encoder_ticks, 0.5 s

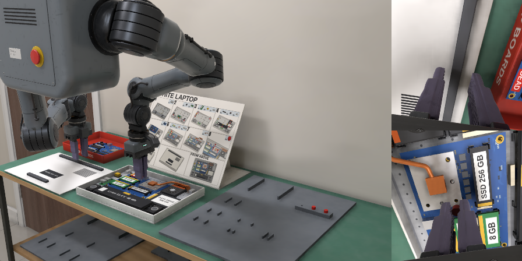R joints 67 -5 -108 83 -71 -21 85, 327 79 57, 0 0 -100, -100 -4 0, 10. L joints 0 -7 44 102 -39 -99 -95, 345 433 43, 0 1 -100, 100 0 0, 32. Torso joints 533. Base. Camera -691 -1025 671, 73 62 -30, 64 -77 -2
2811,1996,820,2987,1236,1814,3019,10,2050,1970,2544,3204,1609,924,962,32,533,0,0,2048

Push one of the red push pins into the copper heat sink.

2799,1995,810,2969,1253,1809,3001,0,2050,1970,2545,3204,1609,924,961,32,533,0,0,2048
